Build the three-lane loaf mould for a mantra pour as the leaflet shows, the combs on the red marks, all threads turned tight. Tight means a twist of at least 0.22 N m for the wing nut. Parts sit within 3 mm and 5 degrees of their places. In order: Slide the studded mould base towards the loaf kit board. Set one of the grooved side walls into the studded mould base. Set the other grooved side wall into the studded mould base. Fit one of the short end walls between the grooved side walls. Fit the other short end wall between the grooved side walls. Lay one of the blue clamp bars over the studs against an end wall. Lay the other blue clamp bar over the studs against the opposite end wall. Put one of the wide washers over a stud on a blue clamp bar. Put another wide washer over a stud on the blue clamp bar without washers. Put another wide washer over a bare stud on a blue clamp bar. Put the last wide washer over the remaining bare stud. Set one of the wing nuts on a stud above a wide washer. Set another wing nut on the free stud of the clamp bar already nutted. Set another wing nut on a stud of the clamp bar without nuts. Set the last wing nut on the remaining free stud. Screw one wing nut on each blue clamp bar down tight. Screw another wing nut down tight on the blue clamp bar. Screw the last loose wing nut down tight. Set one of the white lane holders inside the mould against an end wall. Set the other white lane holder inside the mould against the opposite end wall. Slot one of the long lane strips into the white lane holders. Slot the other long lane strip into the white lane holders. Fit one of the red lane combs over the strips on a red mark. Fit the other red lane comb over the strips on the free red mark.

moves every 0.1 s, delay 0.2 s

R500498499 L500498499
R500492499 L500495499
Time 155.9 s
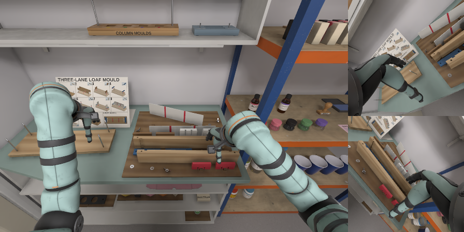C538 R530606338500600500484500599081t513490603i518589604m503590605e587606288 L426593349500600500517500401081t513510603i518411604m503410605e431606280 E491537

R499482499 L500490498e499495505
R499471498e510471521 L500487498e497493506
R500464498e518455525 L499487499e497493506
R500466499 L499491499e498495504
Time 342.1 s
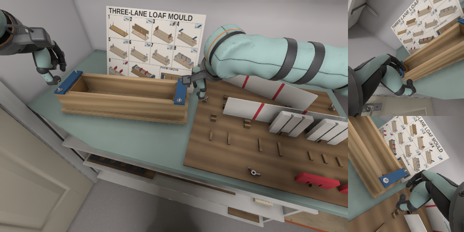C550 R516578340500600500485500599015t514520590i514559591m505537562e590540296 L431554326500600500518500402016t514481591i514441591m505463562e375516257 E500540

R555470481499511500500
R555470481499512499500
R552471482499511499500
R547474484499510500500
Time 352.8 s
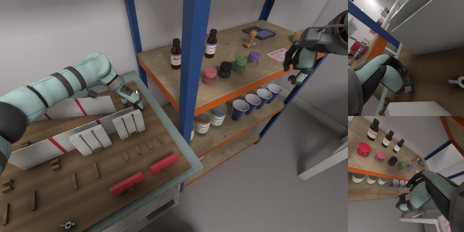C550 R561554326500600500517500599015t514520590i514559591m505537562e619523261 L457615354500600500403500525006t515474590i515449591m505463560e406562296 E500540

L499488498t500495498
L500486499
L501480499m500500497
L500473498
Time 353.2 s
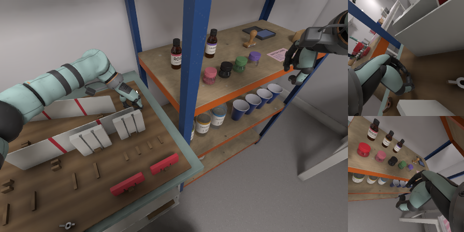C550 R561554326500600500517500599015t514520590i514559591m505537562e619523261 L457611354500600500403500525006t515475590i515450591m506463558e405560296 E500540

L499466498
L500460499m500500498
L500458499
L500458499
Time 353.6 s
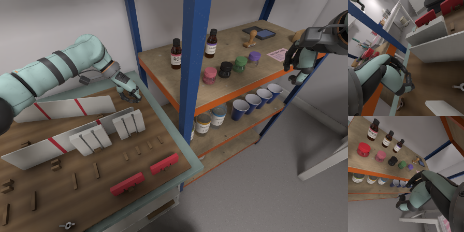C550 R561554326500600500517500599015t514520590i514559591m505537562e619523261 L457597354500600500403500525006t515475590i515450591m506463555e404553297 E500540

L500458499m500499498e505485502
L499459498e506489503
L499460498e508488504
L500463499e510489504
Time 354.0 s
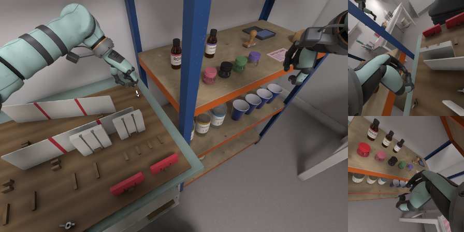C550 R561554326500600500517500599015t514520590i514559591m505537562e619523261 L457581354500600500403500525006t515475590i515450591m506462553e404547297 E500540

L500470499e510491504
L500480499e508492503
L500489498
L499496498
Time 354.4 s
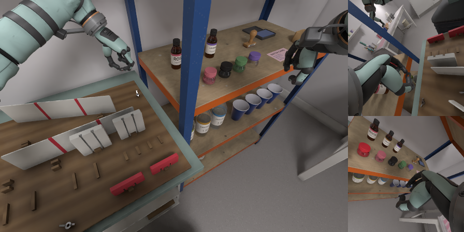C550 R561554326500600500517500599015t514520590i514559591m505537562e619523261 L457566354500600500403500525006t515475590i515450591m506462552e407541298 E500540

hold
hold
hold
B496506502
B489516506
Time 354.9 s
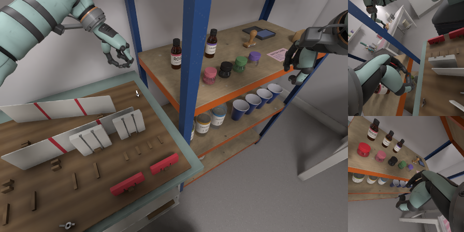C550 R561554326500600500517500599015t514520590i514559591m505537562e619523261 L457566354500600500403500525006t515475590i515450591m506462552e407541298 E500540

B482527509
B475536512
B470544515
B467548517
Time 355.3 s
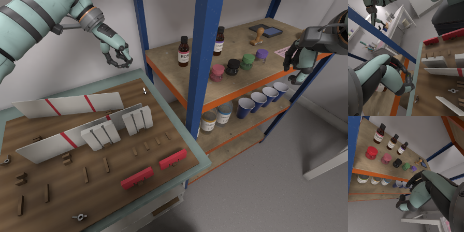C550 R560554325499600500517500599015t514520590i514559591m505537562e617523260 L456566353500600500403500525006t515475590i515450591m506462552e404541296 E500540

B466549518
B467548517
B469544516
B474538513
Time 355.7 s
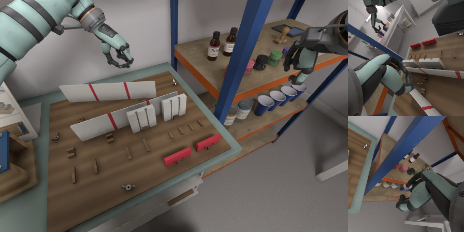C550 R561554325500600500517500599015t514520590i514559591m505537562e623523262 L457566353500600500403500525006t515475590i515450591m506462552e411541301 E500540

B480530510
B487520507
B494508504
B498502506
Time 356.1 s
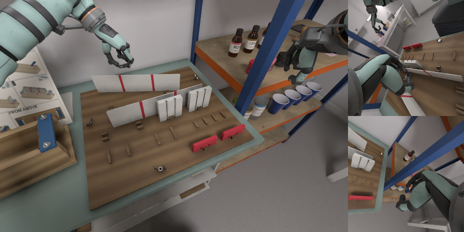C550 R562554326501600501517499599015t514520590i514559591m505537562e621523262 L458566354501600500403501525006t515475590i515450591m506462552e410541300 E500540

B500502516
B499505529
B498508540
B498510550
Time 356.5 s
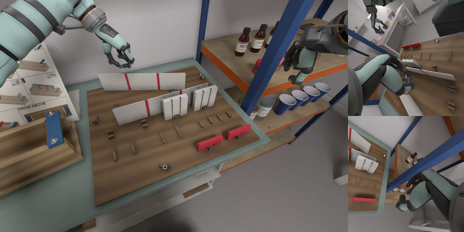C550 R561555326499600500517500599015t514520590i514559591m505537562e618523259 L457566354499600500403499525006t515475590i515450591m506462552e407541299 E500540

B498511559
B497512566
B496513571
B496514574
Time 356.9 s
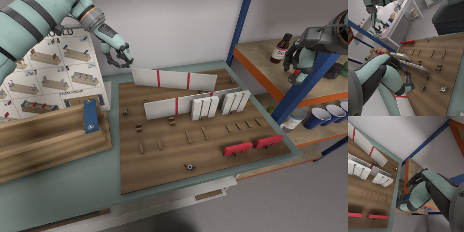C550 R561554325500600500517500599015t514520590i514559591m505537562e619523260 L457566353500600500403500525006t515475590i515450591m506462552e407541298 E500540

B496514575
B496514574
B497513569
B497512564
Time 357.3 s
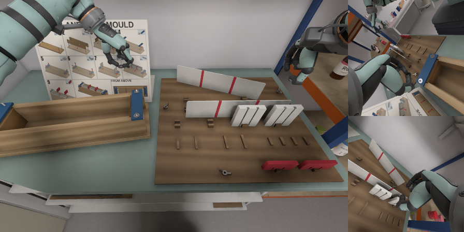C550 R561554325500600500517500599015t514520590i514559591m505537562e621523257 L457566353500600500403500525006t515475590i515450591m506462552e410541300 E500540

B497511556
B498509546
B499506536
B499504524
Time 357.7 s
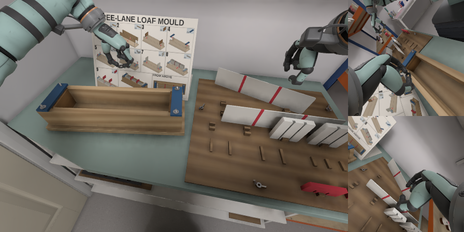C550 R561554325500600500517500599015t514520590i514559591m505537562e620523261 L457566353500600500403500525006t515475590i515450591m506462552e407541298 E500540

B499502511
hold
hold
hold
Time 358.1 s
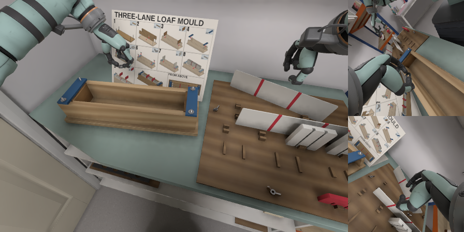C550 R561554326500600500517500599015t514520590i514559591m505537562e619523261 L457566354500600500403500525006t515475590i515450591m506462552e407541298 E500540

hold
hold
L489502502500494500500
L478506507500487500500
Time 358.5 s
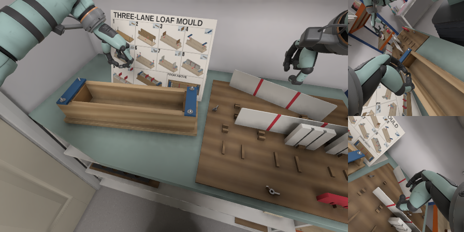C550 R561554326500600500517500599015t514520590i514559591m505537562e619523261 L457566354500600500403500525006t515475590i515450591m506462552e407541298 E500540

L466509511500481500500
L456512515500475500500
L449515518501471500500
L446517519501469500500
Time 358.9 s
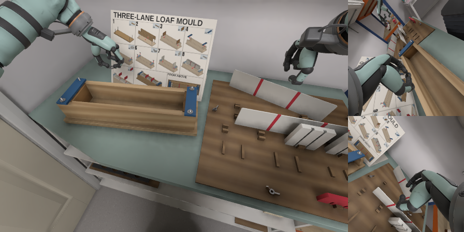C550 R561554326500600500517500599015t514520590i514559591m505537562e619523261 L443570359500600499400500497006t515475590i515450591m506462552e398544294 E500540

L445517520500468500500
L446516520500468500500
L451514518501471501500
L459513515501475501500
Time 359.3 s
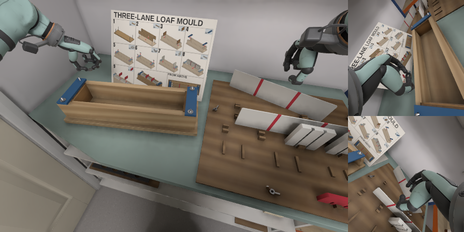C550 R561554326500600500517500599015t514520590i514559591m505537562e619523261 L419578368501600499413500451006t515475590i515450591m506462552e390547288 E500540

L473513509501483500500e497502498
L487513504501492500500
L496507500500497501500
L500502499
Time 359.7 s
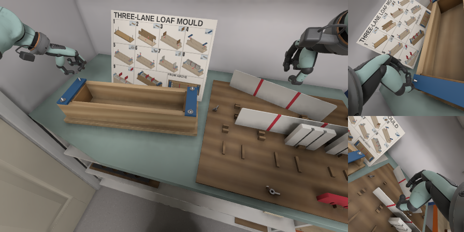C550 R561554326500600500517500599015t514520590i514559591m505537562e619523261 L407584373501600500428501430006t515475590i515450591m506462552e388548286 E500540

hold
hold
hold
hold
hold
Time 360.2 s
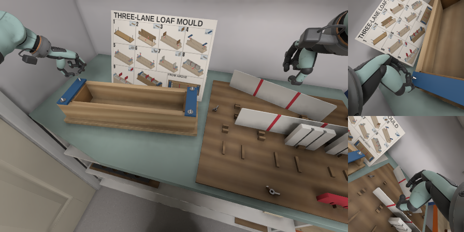C550 R561554326500600500517500599015t514520590i514559591m505537562e619523261 L406586373500600500429500429006t515475590i515450591m506462552e388549286 E500540

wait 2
L501502498
L501507498
L500507498
L500505498
L501503498
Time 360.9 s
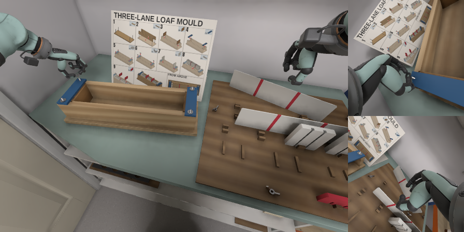C550 R561554326500600500517500599015t514520590i514559591m505537562e619523261 L406588373500600500429500429006t515475590i515450591m506462552e388550286 E500540

L501502498
hold
hold
hold
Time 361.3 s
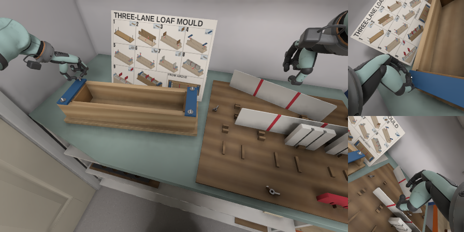C550 R561554326500600500517500599015t514520590i514559591m505537562e619523261 L406590373500600500429500429006t515475590i515450591m506462552e387551286 E500540

L500503499
L500506499
L500504498
hold
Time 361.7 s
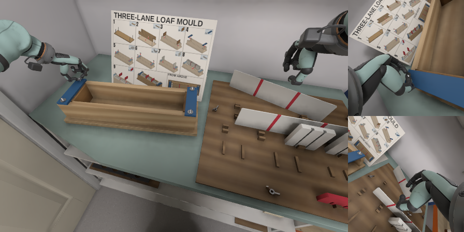C550 R561554326500600500517500599015t514520590i514559591m505537562e619523261 L406592373500600500429500429006t515475590i515450591m506462552e388552286 E500540

hold
hold
L501498499
Lt500497499i500503499
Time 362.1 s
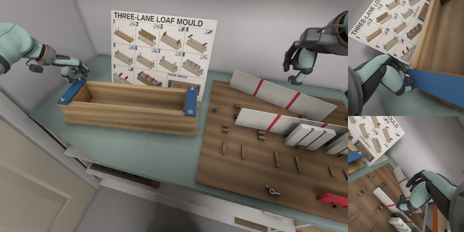C550 R561554326500600500517500599015t514520590i514559591m505537562e619523261 L406593373500600500429500429006t515475590i515450591m506462552e387552286 E500540

Lt500500499i500501500
Lt500501500i500499500
Lt500502500i500498500
Lt500503500i500497500
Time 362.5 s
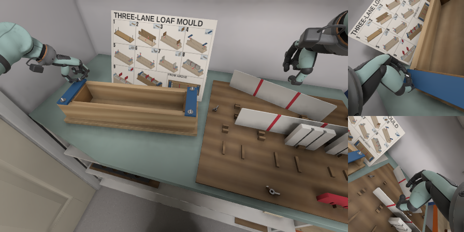C550 R561554326500600500517500599015t514520590i514559591m505537562e619523261 L406592373500600500429500429007t515475590i515450592m506462552e388552286 E500540

Lt499506500i499492500m500501504
Lt499504500m500502506
Lm500501507
Lm500500506
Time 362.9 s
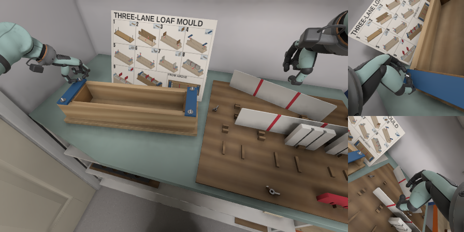C550 R561554326500600500517500599015t514520590i514559591m505537562e619523261 L406592373500600500429500429014t514480590i515443591m506463555e388552286 E500540

hold
L501493496500498500500m500500503
L504483490500495500500
L510474479501489500500
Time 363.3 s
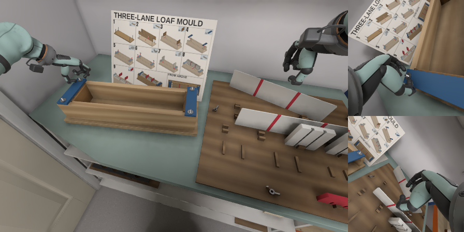C550 R561554326500600500517500599015t514520590i514559591m505537562e619523261 L406592373500600500430500429016t514481590i514441591m506463561e387551285 E500540

L517468465501481500500
L523464455500475499500
L526462450500472499500
L527462448499471499500
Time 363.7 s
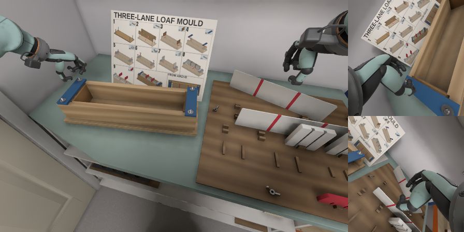C550 R561554326500600500517500599015t514520590i514559591m505537562e619523261 L413579359499600501451500413016t514481590i514441591m506464562e375541271 E500540

L527462449499471499500
L525463452499472499500
L523465456500475500500
L518471463500479500500
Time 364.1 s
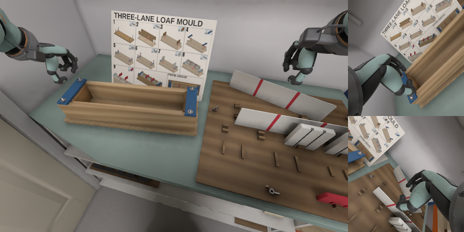C550 R561554326500600500517500599015t514520590i514559591m505537562e619523261 L424563338500600501493501400016t514481590i514441591m506464562e371528260 E500540

L513479474499485500500
L508487484499491500500
L503494493
hold
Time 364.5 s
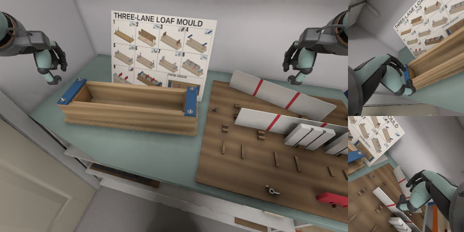C550 R561554326500600500517500599015t514520590i514559591m505537562e619523261 L431554326500600501517501401016t514481590i514441591m506464562e373522260 E500540

hold
Rt500499501i500501502 L500498499
Rt500495507i498507508
Rt500484513i498518513
Rt499475513i499524511
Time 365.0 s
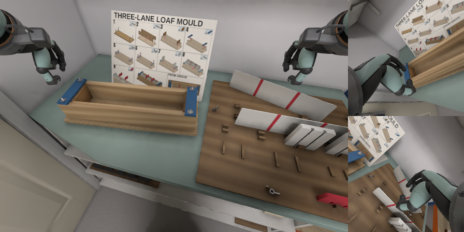C550 R561554326500600500517500599016t514520591i514560593m505537562e619523261 L431554326500600501517501402016t514481590i514441591m506464562e373522260 E500540

Rt500475507i500520505
Rt499483501i501511500
Rt499492498i501505498
hold
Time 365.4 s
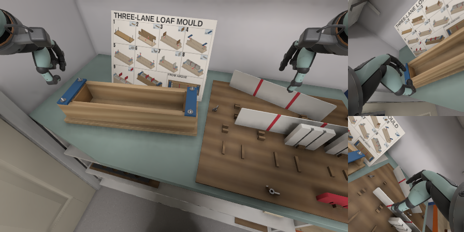C550 R561554326500600500517500599054t514494605i512586605m505537562e619523261 L431554326500600501517501402016t514481590i514441591m506464562e373522260 E500540

hold
R510505501500496500500t500506501i500495501
R521513503500490500500t500512501i500490500
R533520504500485500500t500516501i500489500
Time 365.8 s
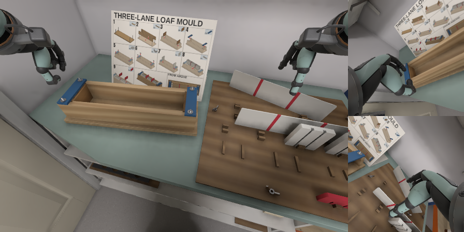C550 R562555326500600500516500599059t513490603i513586605m505537562e620524260 L431554326500600501517501402016t514481590i514441591m506464562e373522260 E500540

R543526506500481500500t500513500
R549530508501478500500t499512500i499492499
R553532509501476500500t500513500i500489500
R553532509500476500500t500513500i500488500
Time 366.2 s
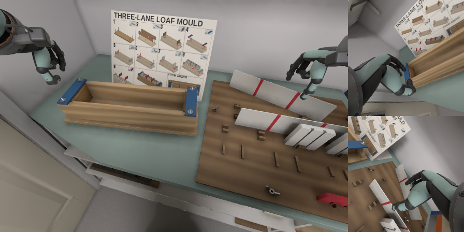C550 R575563328500600499496501600038t513504604i513574605m505537562e625526249 L431554326500600501517501402016t514481590i514441591m506464562e373522260 E500540

R553533509501475499500t500510500i500488500
R553533509501475499500t500508500i500495500
R552533509501476499500t500502500i500495500
R547530508501477499500t500503500i500496500
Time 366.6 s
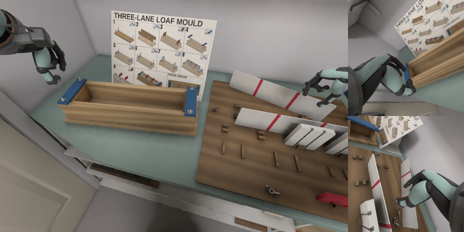C550 R602581333499600499456500590017t513519605i513560605m505537562e627530243 L431554326500600501517501402016t514481590i514441591m506464562e373522261 E500540

R540526507501480499500i500496499
R526521504501487499500t500507498i500492498m500500498
R512516501500494499500t500501500i500498500m500500501
R503508499t500504499i500496499m500500499
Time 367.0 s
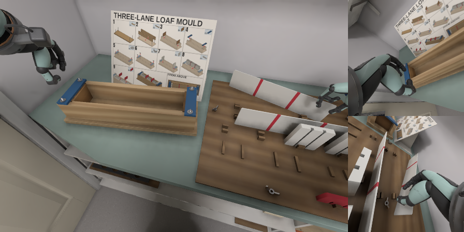C550 R621594337499600500431499572011t513522605i513555605m505537562e626540252 L431554326500600501517501402016t514481590i514441591m506464562e373522260 E500540

R499501499500499499500t500497501i500503501m500500501
Rt500498501
hold
Rt500499500
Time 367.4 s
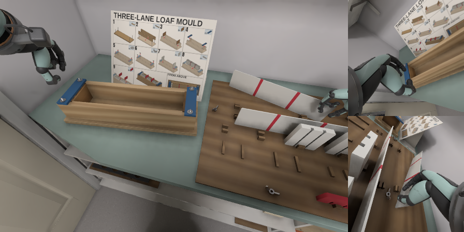C550 R623598337499600500428500570007t513525604i513552604m505537561e626541253 L431554326500600501517501402016t514481590i514441591m506464562e373522260 E500540

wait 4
R499497499
hold
hold
hold
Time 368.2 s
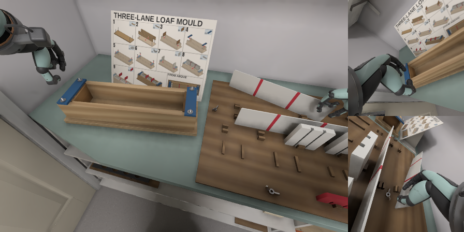C550 R623598338500600500428500569011t513523604i513555605m505537562e626541253 L431554326500600501517501402016t514481590i514441591m506464562e373522260 E500540

R497505498
R495513496e500500500
R494516494500499500500
R494515494
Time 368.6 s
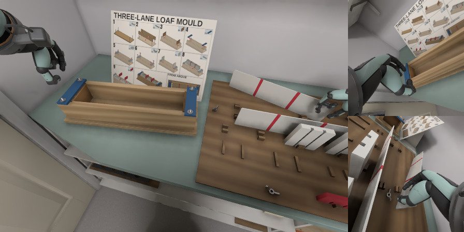C550 R622601337500600500428500569011t513523604i513555605m505537562e626541253 L431554326500600501517501402016t514481590i514441591m506464562e373522260 E500540

R496514496500499500500
R498512498
R498511498
R499510498
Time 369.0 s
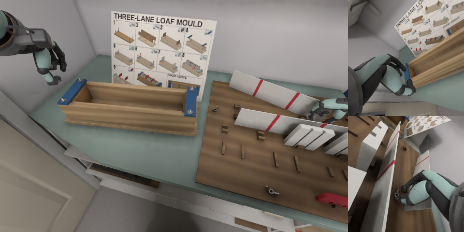C550 R620608336500600500427500568011t513523604i513555605m505537562e627544253 L431554326500600501517501402016t514481590i514441591m506464562e373522261 E500540

R499508499
R499506499
hold
hold
